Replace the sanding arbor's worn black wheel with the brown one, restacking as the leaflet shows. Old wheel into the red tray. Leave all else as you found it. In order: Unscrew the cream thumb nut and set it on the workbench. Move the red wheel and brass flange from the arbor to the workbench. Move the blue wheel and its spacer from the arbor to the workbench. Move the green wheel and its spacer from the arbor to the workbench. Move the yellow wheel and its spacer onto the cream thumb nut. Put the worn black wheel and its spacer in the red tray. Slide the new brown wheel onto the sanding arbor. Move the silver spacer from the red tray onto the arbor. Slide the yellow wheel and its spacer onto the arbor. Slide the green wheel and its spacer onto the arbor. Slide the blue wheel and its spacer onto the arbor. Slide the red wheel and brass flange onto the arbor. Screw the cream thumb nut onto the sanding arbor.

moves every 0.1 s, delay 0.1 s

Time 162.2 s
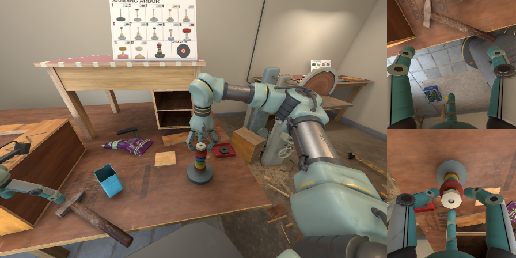C533 R508589357500600500407500537055t500465646i531518647m469518647e577538341 L400579286500600500591500543142t500582647i571459647m429459647e363538229 E475533

R500499499500427500500
R500499499500426500500
R500499499500426500500
R501498499500426500500
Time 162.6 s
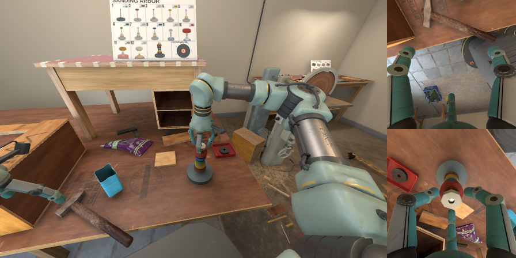C533 R508589357500600500408500460056t500464647i531518647m469518647e577535341 L400579286500600500591500542142t500582647i571459647m429459647e363538230 E475533

R501499499501426500500
R501499499501425500500
R500499499501425500500
R500498499500426500500
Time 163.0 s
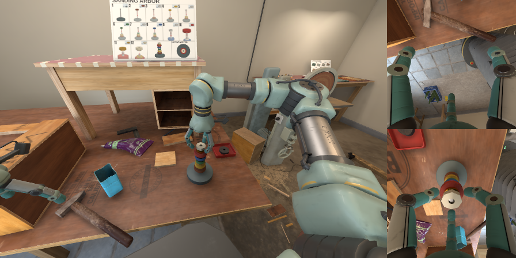C533 R508589357500600500467500406056t500464647i531518647m469518647e577532340 L400579286500600500591500542142t500582647i571459647m429459647e363538229 E475533

R500499499500426500500
R501498499500426500500
R501499499500426500500e497491498
R501499499501426500500
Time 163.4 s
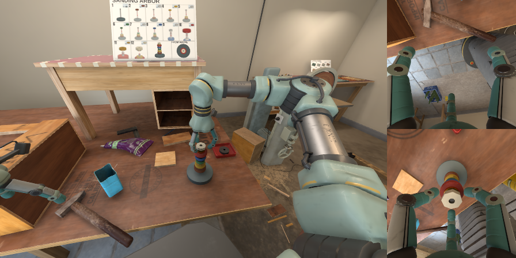C533 R508589357500600500547500412056t500464647i531518647m469518647e577530339 L400579286500600500591500542142t500582647i571459647m429459647e363538229 E475533

R501499499501426500500
R501499499500426500500
R501498499500426500500
R500498499500426500500
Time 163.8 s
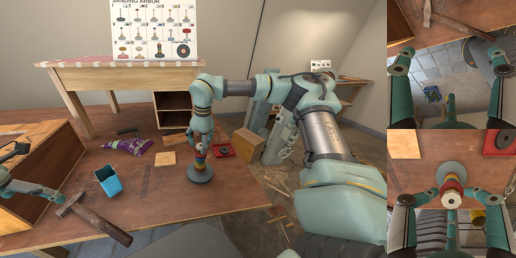C533 R508589357500600500597500475056t500464647i531518647m469518647e577527338 L400579286500600500591500542142t500582647i571459647m429459647e363538230 E475533

R500499499500425500500
R500499499500427500500t500503500i497499500m502499500
R501500499500444500500t500512500i490494500m510494500
R501500499500467500500t500512500i489494500m511494500
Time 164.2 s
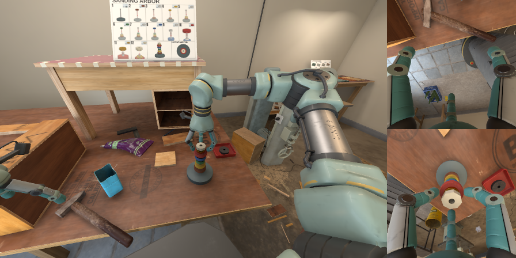C533 R508589357500600500584500554055t500465647i531518647m469518647e576526338 L400579286500600500591500542142t500582647i571459647m429459647e363538229 E475533

Rt500506498i493496498m507496498
R501500499500498500500t500511495i486492493m514492493
R501499499500518500500t500517492i480488489m521488489
R501499499500541500500t500520491i477486487m523487487
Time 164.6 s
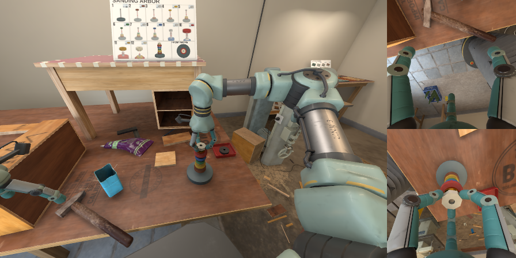C533 R508590357500600500565500576036t500474646i522513646m478513646e576525338 L400579286500600500591500542142t500582647i571459647m429459647e363538229 E475533

R501498499500561500500t500520491i476487487m523487487
R501498500501570500500i475487486m522486487e499502501
R501498500501573500500t500515494i480490491m517489491
R501498499500574500500t500513494i483492492m515490492
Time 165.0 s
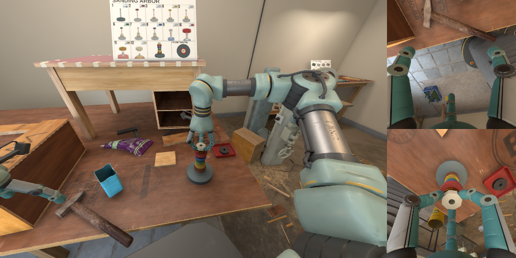C533 R508590357500600500595500532034t500475646i522512646m479513645e576527338 L400579286500600500591500542142t500582647i571459647m429459647e363538229 E475533

R501498499500574500500t500516493i481490490m518489490
R501498499500575501500
R501498499500574500500t500518492i478489488m520487489
R501498499500575500500t500516493i480490490m518489490
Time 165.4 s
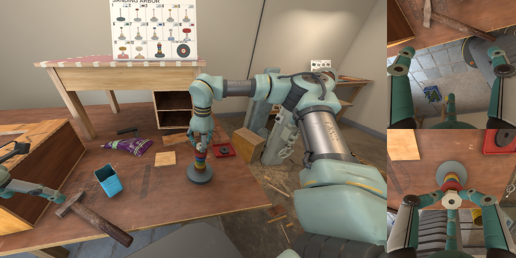C533 R508590357500600500588500453034t500474646i522512646m479512645e577528338 L400579286500600500591500543142t500582647i571459647m429459647e363538229 E475533

R501498499500574500500t500518493i478489489m520487489
R501498499500574500500t500518492
R501498499500574500500t500520491i476487487m523486487
R500498499500574500500
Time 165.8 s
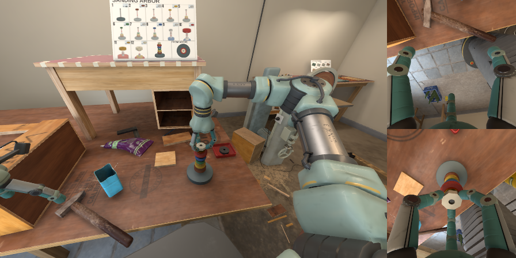C533 R509590357500600500525500403034t500474646i522512646m478512645e577530339 L400579286500600500591500542142t500582647i571459647m429459647e363538229 E475533

R500498499500575500500
R500498499500575500500e497506503
R500498499500575500500
R500498499500574501500
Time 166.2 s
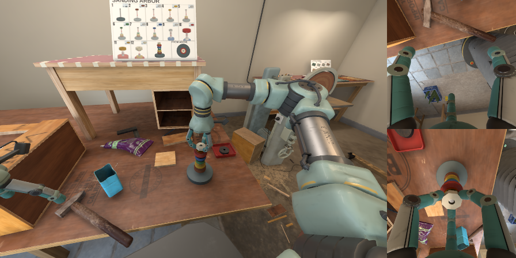C533 R508590357500600500445500416034t500475646i522512646m479512645e577533340 L400579286500600500591500542142t500582647i571459647m429459647e363538229 E475533

R500498499500574501500t500518492i478489488m520487489
R500498499500573501500
R500498499500567500500t500513494i483492492m515490492
R500498499500559500500t500516493i479492490m516487490
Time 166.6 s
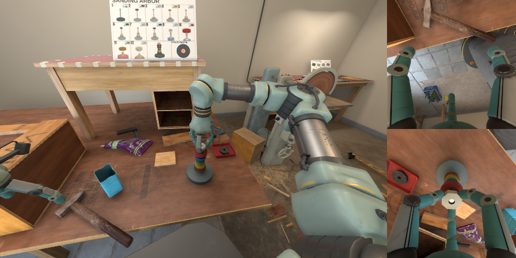C533 R508590357500600500401500483034t500475646i523511646m479513645e577536341 L400579286500600500591500542142t500582647i571459647m429459647e363538229 E475533

R500498499500547500500t500517493i475494489m517482489
R500498499500537500500t500519492i471495486m518479487
R501498499500524500500i471497486m517478487
Ri471498487m517477487
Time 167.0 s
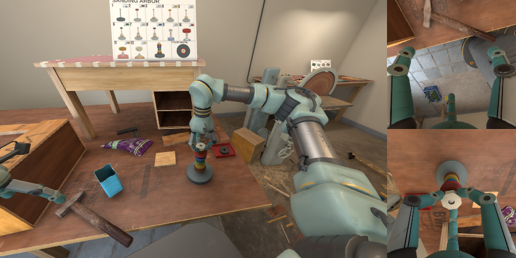C533 R508590357500600500408500539033t500476645i524506645m482516645e577539342 L400579286500600500591500543142t500582647i571459647m429459647e363538229 E475533

Ri470500487m516475487
Ri469501487m515473487
Ri469502487
Ri469503487m515472486
Rt500511495i480500492m512483492
R500497500t500502499i497500499m502497499
R500496500t500499500i501501500m499500500
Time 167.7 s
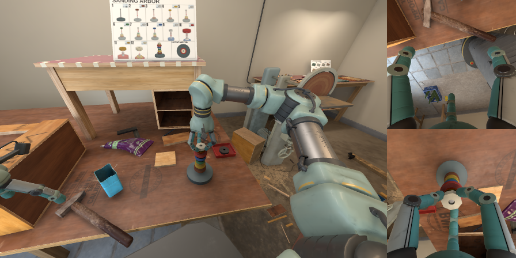C533 R509590357500600500412500548033t500476645i524505645m483518645e577539342 L400579286500600500591500542142t500582647i571459647m429459647e363538229 E475533

Rt500498500i502502500m497501500
R500492499t500500499i499501500m499500500
R500482498t500499500i500502500m498500500
R504468498t500491500i507508500m491503500
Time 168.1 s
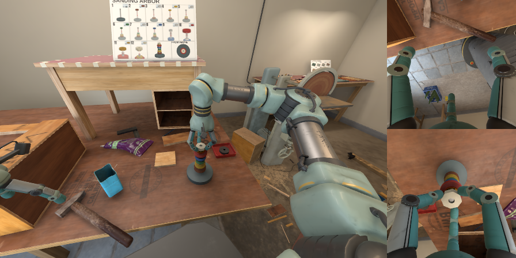C533 R508589357500600500413500549038t500473645i527506646m481519645e577539342 L400579286500600500591500542142t500582647i571459647m429459647e363538229 E475533

R514456497t500480501i515515501m482506501
R528455496t500481501i514515501m481506501
R546467493m486503501
R555482492t500496500i503505500
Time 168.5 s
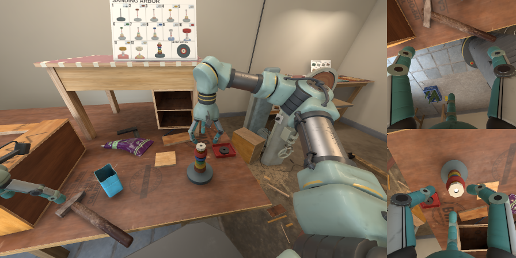C533 R513576357500600500413500550074t500454647i540521647m463524646e579532339 L400579286500600500591500542142t500582647i571459647m429459647e363538229 E475533

R553493493
R541498495
R524499496
hold
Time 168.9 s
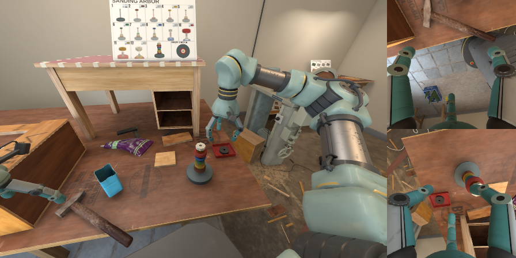C533 R529574355500600500413500550079t500452646i541524647m459524647e592532333 L400579286500600500591500543142t500582647i571459647m429459647e362538230 E475533

hold
hold
hold
hold
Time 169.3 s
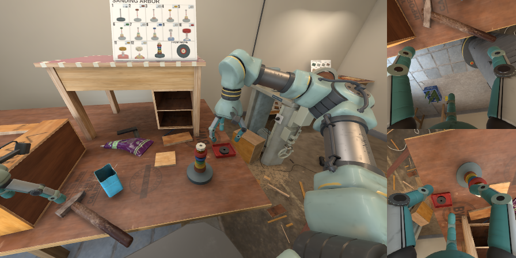C533 R530574355500600500413500550079t500452646i541524647m459524647e595532331 L400579286500600500591500542142t500582647i571459647m429459647e363538230 E475533

hold
hold
hold
hold
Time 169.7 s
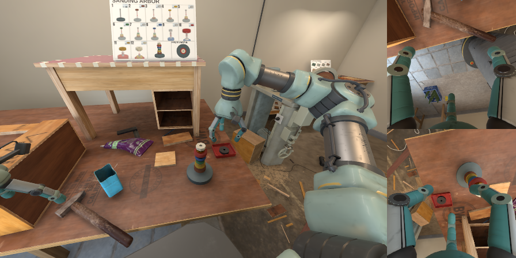C533 R530574355500600500413500550079t500452646i541524647m459524647e595532331 L400579286500600500591500542142t500582647i571459647m429459647e363538230 E475533

hold
hold
hold
hold
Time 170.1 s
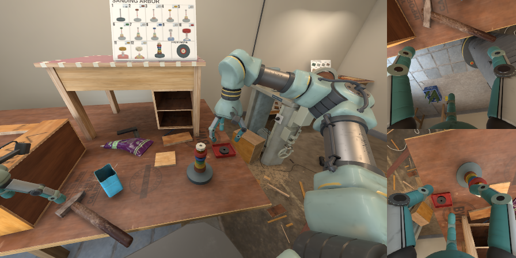C533 R530574355500600500413500550079t500452646i541524647m459524647e595532331 L400579286500600500591500542142t500582647i571459647m429459647e363538230 E475533

done
